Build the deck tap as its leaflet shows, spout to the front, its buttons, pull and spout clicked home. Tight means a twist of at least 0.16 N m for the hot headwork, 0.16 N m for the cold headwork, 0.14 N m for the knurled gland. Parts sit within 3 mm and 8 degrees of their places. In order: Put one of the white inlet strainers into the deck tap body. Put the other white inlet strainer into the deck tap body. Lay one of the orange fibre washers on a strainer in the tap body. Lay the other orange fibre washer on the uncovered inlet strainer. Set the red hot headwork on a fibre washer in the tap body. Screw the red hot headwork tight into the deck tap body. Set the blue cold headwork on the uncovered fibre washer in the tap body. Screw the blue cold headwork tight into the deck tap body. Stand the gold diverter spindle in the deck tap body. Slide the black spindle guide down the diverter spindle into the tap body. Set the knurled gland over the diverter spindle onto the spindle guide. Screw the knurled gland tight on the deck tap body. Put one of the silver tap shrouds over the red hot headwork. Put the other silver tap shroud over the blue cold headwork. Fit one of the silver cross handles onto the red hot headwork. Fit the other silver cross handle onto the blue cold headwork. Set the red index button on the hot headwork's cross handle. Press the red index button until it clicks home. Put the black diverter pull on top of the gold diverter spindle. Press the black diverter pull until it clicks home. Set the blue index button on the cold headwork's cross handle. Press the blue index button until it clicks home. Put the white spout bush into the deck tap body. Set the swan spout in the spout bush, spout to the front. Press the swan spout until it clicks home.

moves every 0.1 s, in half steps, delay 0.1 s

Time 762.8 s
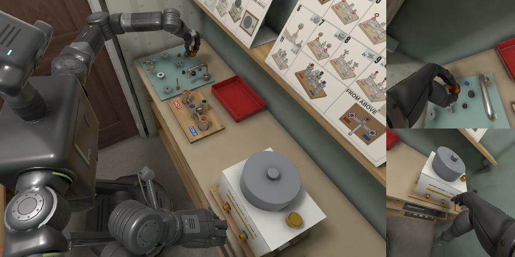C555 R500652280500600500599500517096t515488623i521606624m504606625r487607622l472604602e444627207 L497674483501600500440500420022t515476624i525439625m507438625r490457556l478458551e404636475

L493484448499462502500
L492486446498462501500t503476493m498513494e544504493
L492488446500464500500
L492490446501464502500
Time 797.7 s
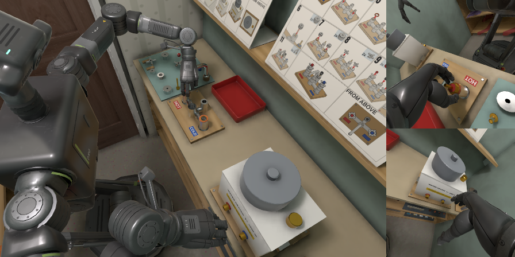C555 R500653280500600500599500517096t515488623i521606624m504606625r487607622l472604602e444627207 L489687433500600500501500600036t516479624i523428625m506427625r490460565l479461558e420626472

L500498500500448500500t499499500i500502500m500501500
L498498501499430498500t500495500i500505500m500505500r500500501
L498498499499428498500e437498513
L499498498500450500500t500496500i500505500m500505500
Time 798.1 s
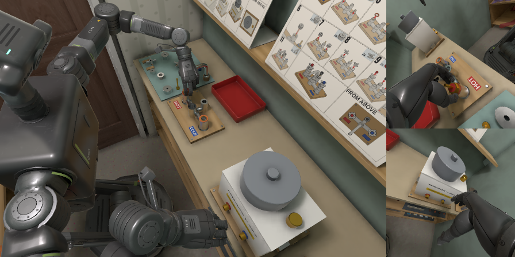C555 R500652280500600500599500517096t515488623i521606624m504606625r487607622l472604602e444627207 L489687433500600500460500592029t515476624i523432625m506431625r490460566l478461559e409627475

L499496498500478500500t500501500i500505500m500505500
Lt500502500i500505500m500505500
Li500505500m500505500
L500500500500500500500t500495499i500502499m500501499
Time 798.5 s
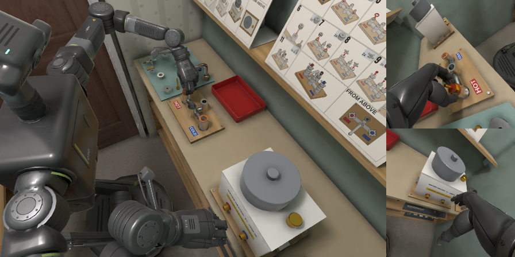C555 R500653280500600500599500517096t515488623i521606624m504606625r487607622l472604602e444627207 L489687433500600500451500587026t515477625i524436626m506436625r490460566l478461560e407626475

Lt501485497i499506498m500505498r500500498l501500498
L499500502500518500500t502477494i498510497m500509496r500500497
L500498500500540500500t502474492i498512496m500512495l501500497
L502498499500554500500i498514495r500500497
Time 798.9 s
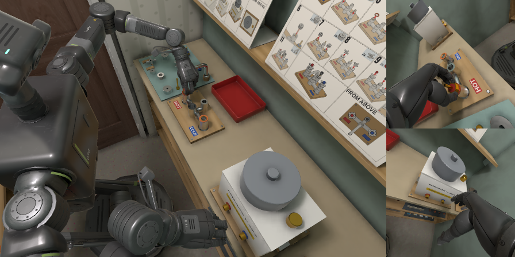C555 R500652280500600500599500517096t515488623i521606624m504606625r487607622l472604602e444627207 L489687433500600500458500591021t516473624i523437625m506436625r490460564l479461558e408626475

L500498500500556500500t500471489i498517494m500515493r500500497l501500497e547494490
L499498498500540500500t497468487i498518493m499515493r500500497
L498498499r500500497l500500498
Lt492469487r500500497l500500498
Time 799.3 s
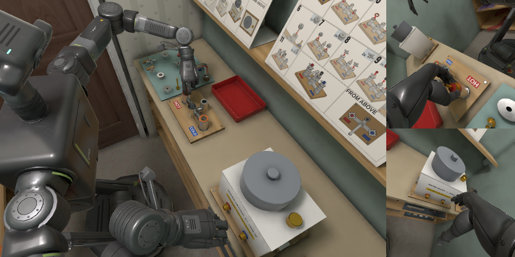C555 R500653280499600500599500517096t515488623i521606624m504606625r487607622l472604602e444627207 L490687433500600500488500599019t523472624i524437625m505439624r491460561l480461555e416626473

Lt491469488m501513494
Lr499499498l500499498
L498498499500508500500t490469487
L498498499500528500500
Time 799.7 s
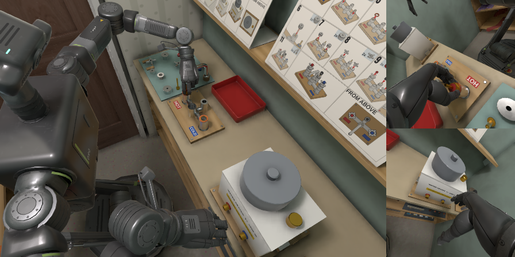C555 R500653280500600500599500517096t515488623i521606624m504606625r487607622l472604602e444627207 L490687433500600500488500599019t523472624i524437625m505439625r490460558l479460552e416626473

L498498499500536500500t488469487r500499499l500499499
L498498499501526502500
Lt484469487r500499499l500499499
hold
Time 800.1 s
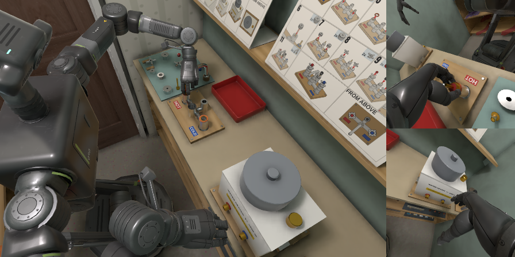C555 R500653280499600500599501517096t515488623i521606624m504606625r487607622l472604602e444627207 L490687433500600500504500600018t526471624i524437625m504440624r490459557l478459551e420626472

L496498499500504500500t481469487r500498499
Lt487472490i498516495m501510495r500499500
Lt495489497i499507498m501504498
L496498499501506502500t500501500i499500500m500499500r500501500
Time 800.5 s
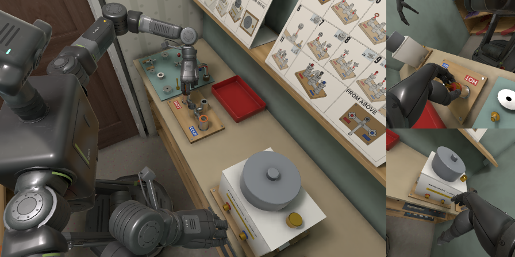C555 R500653280499600500599500517096t515488623i521606624m504606625r487607622l472604602e444627207 L490687433501600500504500600018t526471624i524436626m504440625r490457556l478459551e420626472

Li500499500r500501500
Lt499502500i500499500m500498500
Lt499502500i500498500m500498500
L498500501500502500500t498504500i500496500m500495500r500500501l500500501
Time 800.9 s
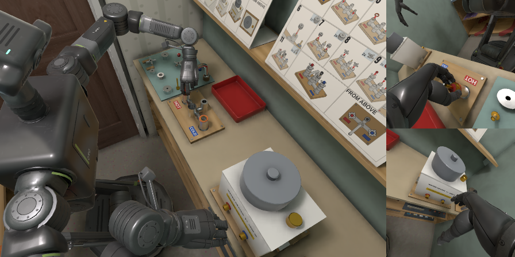C555 R500653280499600500599500517096t515488623i521606624m504606625r487607622l472604602e444627207 L490687433500600500507500600023t527474624i524434626m504437625r490458556l478459551e421626472

Lt493507500i500493499m501490500r500501502l500501503
L498498501t491504501i500495500m501489500r500501506l501503504
Lt492502500m502494500r500501505l501502505
Lm501499500l500501503
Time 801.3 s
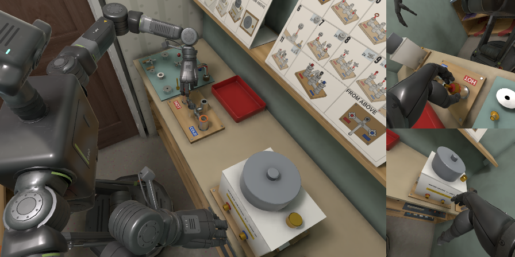C555 R500653280500600500599500517096t515488623i521606624m504606625r487607622l472604602e444627207 L489687433500600500507500600037t518479624i524428626m505426625r490460561l479461555e421626472

Lt497499500r500500502l500500502
Lr500500502l500500502
Lr500500502
L500492500r500500502l501500502
L500474500r500500502
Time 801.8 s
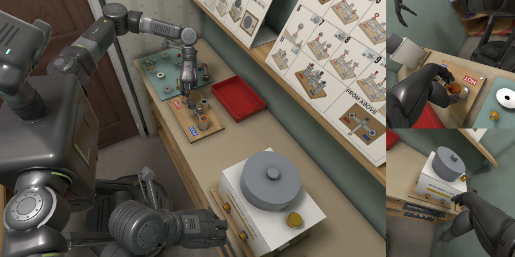C555 R500653280500600500599500517096t515488623i521606624m504606625r487607622l472604602e444627207 L489687433500600500507500600036t515479624i524428626m506427625r490460564l478461558e421626472

L499452502t500503500i500497500m501498501l500500501
L498432509500496500500e492480502
L498430521500488500500m500498500e485478505
L499454546500476500500e469488507
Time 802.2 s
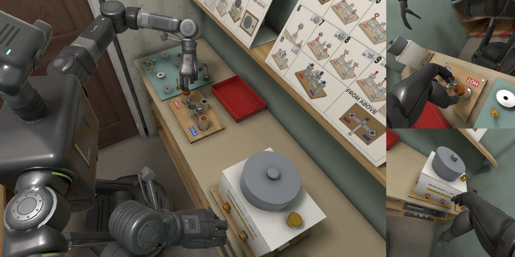C555 R500653280499600500599501517096t515488623i521606624m504606625r487607622l472604602e444627207 L489677434500600500505500600040t515481624i524425626m507426626r490460566l478461559e420624472

L498480563500466500500
L497496568500462500500
L498502561500462500500
L500502556500462500500
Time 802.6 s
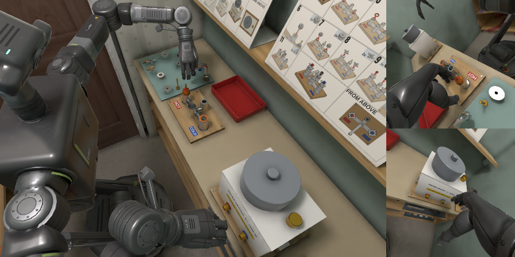C555 R500653280500600500599500517096t515488623i521606624m504606625r487607622l472604602e444627207 L489673446500600500482500598041t515481624i524425626m506425625r490460566l478461559e413623474

L501500552500462500500
L500500548500462500500
L500502548500462500500
L499502546500462500500
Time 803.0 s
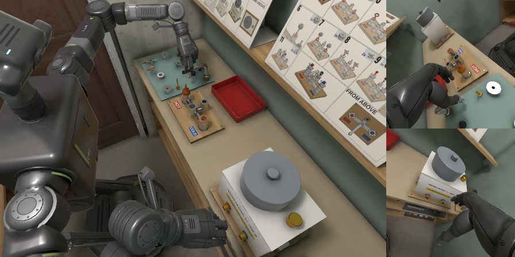C555 R500653280500600500599500517096t515488623i521606624m504606625r487607622l472604602e444627207 L489674457500600499456501590041t515481624i524425626m506425625r490460566l478461559e406624475

L501502544502462499500
L500502542502462499500
L500502542500462500500
L500502542500462500500
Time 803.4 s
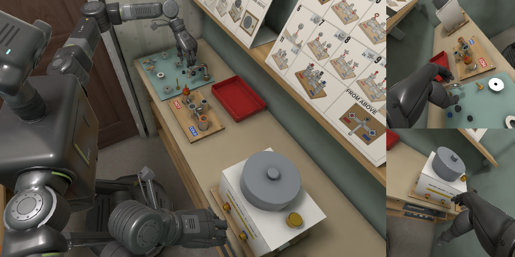C555 R500652280500600500599500517096t515488623i521606624m504606625r487607622l472604602e444627207 L489674466500600500434500575041t515481624i524425626m506425625r490460566l478461559e400626475

L500504542500462500500
L499504540500462500500
L499504540500462500500
L499504540502462499500
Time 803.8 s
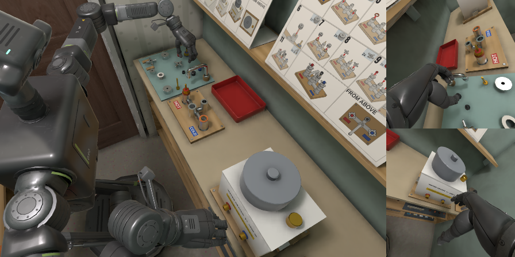C555 R500652280500600500599500517096t515488623i521606624m504606625r487607622l472604602e444627207 L489675475500600499416501554041t515481624i524425626m506425625r490460566l478461559e395627476

L500504542502462499500
L500504542500462500500
L500504542500462500500
L500504542501462502500
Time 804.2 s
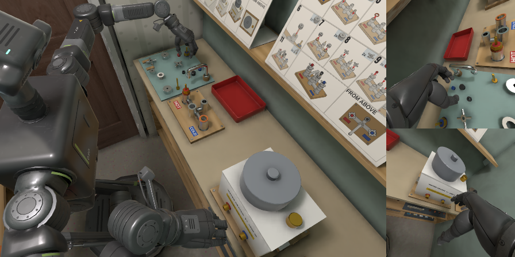C555 R500652280500600500599500517096t515488623i521606624m504606625r487607622l472604602e444627207 L489677484500600499405501530041t515481624i524425626m506425625r490460566l478461559e392627475

L501506544502462499500
L501506546502462499500
L499506546500462500500
L499506546500462500500
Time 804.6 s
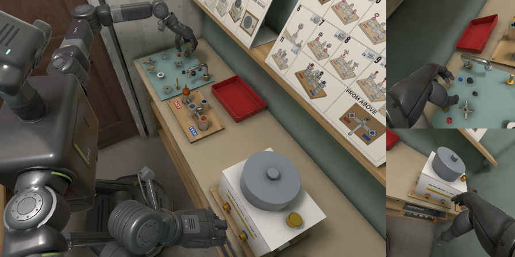C555 R500652280500600500599500517096t515488623i521606624m504606625r487607622l472604602e444627207 L488678493500600500400500503041t515481624i524425626m506425625r490460566l478461559e390628475

L500510550500462500500
L502510554502462499500
L500512556502462501500
L500516563501462502500
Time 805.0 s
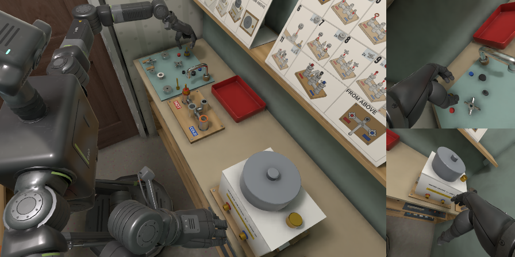C555 R500652280500600500599500517096t515488623i521606624m504606625r487607622l472604602e444627207 L488680504501600500403500477041t515481624i524425626m506425625r490460566l478461559e390628475

L501520566500466500500
L501524565502476499500
Re502500499 L500526554502486499500e525494501
L501526537
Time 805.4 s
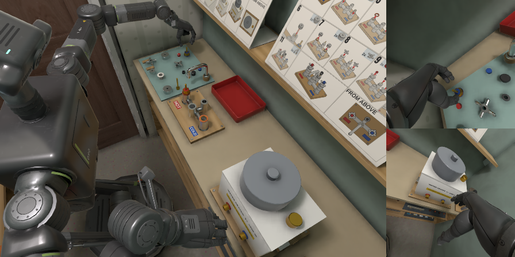C555 R500652280500600500599500517096t515488623i521606624m504606625r487607622l472604602e444627207 L488685517500600500410500457041t515481624i524425626m506425625r490460566l478461559e395628476

L502518520502498499500
hold
hold
L499496498
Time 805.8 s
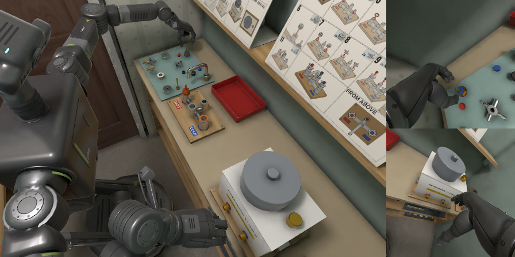C555 R500652281500600500599500517096t515488623i521606624m504606625r487607622l472604602e444627207 L488689521500600500410500456041t515481624i524425626m506425625r490460566l478461559e398628476

hold
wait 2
L501498498
L503498497
hold
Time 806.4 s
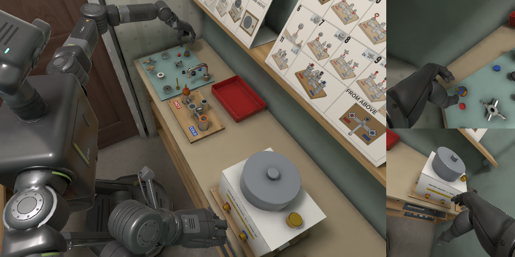C555 R500652281500600500599500517096t515488623i521606624m504606625r487607622l472604602e444627207 L488689521500600500410500456041t515481624i524425626m506425625r490460566l478461559e398628476

hold
hold
L499520498
L499542498
L500556500
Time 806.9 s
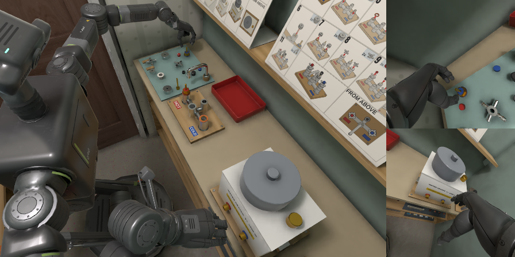C555 R500652280500600500599500517096t515488623i521606624m504606625r487607622l472604602e444627207 L488690521501600500410501456041t515481624i524425626m506425625r490460566l478461559e398628476

L502552501t500497500i500504500m500503500
L500542500t500494500i500506500m500505500
L501528498i500506500
L500512500t500495500i500507500m500505500
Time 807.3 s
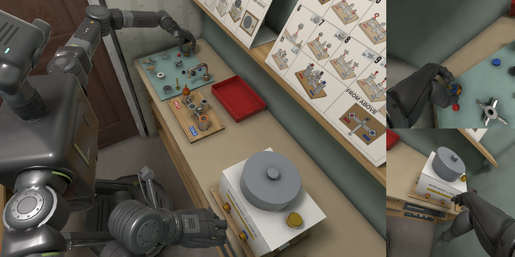C555 R500652281500600500599500517096t515488623i521606624m504606625r487607622l472604602e444627207 L489701521500600500410500456036t515479624i524428626m506428625r490460566l478461559e401630475

Lt500501500i500507500m500505500
Li500507500m500505500
Li500507499m500505500
Li499501499m500505500
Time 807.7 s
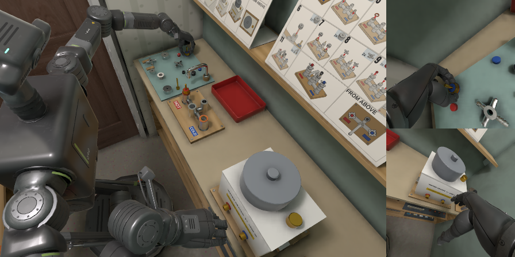C555 R500652280500600500599500517096t515488623i521606624m504606625r487607622l472604602e444627207 L488702521500600500410500456027t515477624i524436626m506434625r490460566l478461559e402630475

Lm500505500
Lm500505500
Lt500490498i500505499m500503498r500500499
L499498498t501480495i499510497m500506496r500500497l501499498
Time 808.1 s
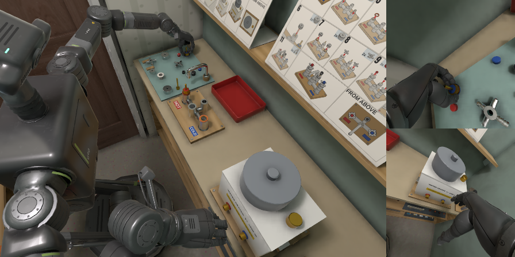C555 R500652280500600500599500517096t515488623i521606624m504606625r487607622l472604602e444627207 L489702521500600500410500456026t515479625i523438625m506438626r490460566l478461559e402630475

Lt502473492i498512496m500510494
Lt501483496i499507498m500508497r500500497l501499497
Lr500500497
Ll500500498
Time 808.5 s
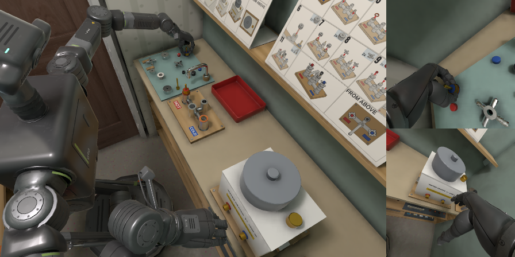C555 R500652281500600500599500517096t515488623i521606624m504606625r487607622l472604602e444627207 L488703521500600500410500456021t515475624i524440625m507438625r490460563l479460557e401630475

L501494498t502484496r500500497l500500498
L501490498
L499478498r500500497l500499498
L499464498500498500500
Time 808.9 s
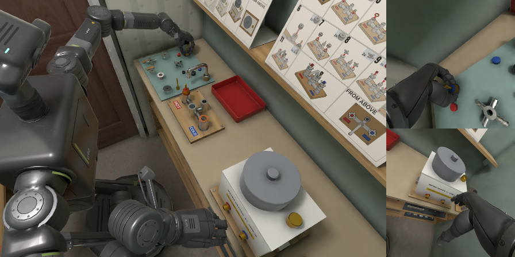C555 R500652281500600500599500517096t515488623i521606624m504606625r487607622l472604602e444627207 L489702521500600500410500456021t515475624i524440625m507438625r491460559l479460554e401630475

L502444485500492500500i498508497r499499498l500499498
L507426467500484500500t502483496m499509496l500499498
L510418443500478500500t502481495i498509497m499510495
L510426424499474502500t503478494i498510497m499511495r500499499
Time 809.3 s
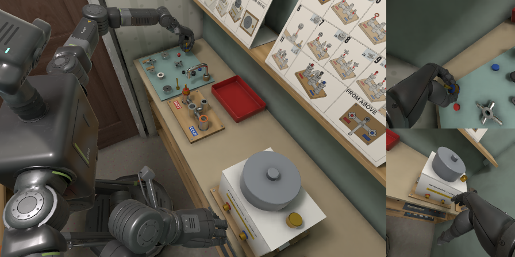C555 R500652281500600500599500517096t515488623i521606624m504606625r487607622l472604602e444627207 L489692518500600500413500451021t515475624i524440625m506438625r490459557l478459552e397628476

L514436408501470502500t503477493i498511496
L516448401500464500500r500498499
L517458397500462500500
Re502500499 L518466394498462501500e535482500
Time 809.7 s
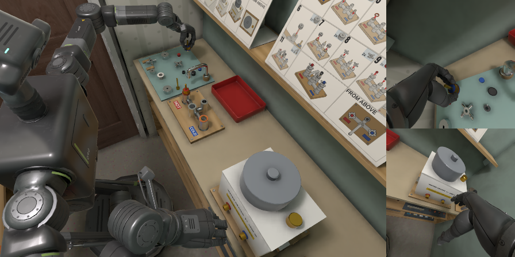C555 R500652280500600500599500517096t515488623i521606624m504606625r487607622l472604602e444627207 L492679501500600500425501434020t516475624i523440625m506438625r490458556l478458551e394627476

L517472397499462502500e550480500
L517476399499462502500e561478496
L516482399501462502500e571478493
L516486399501460502500e580472488
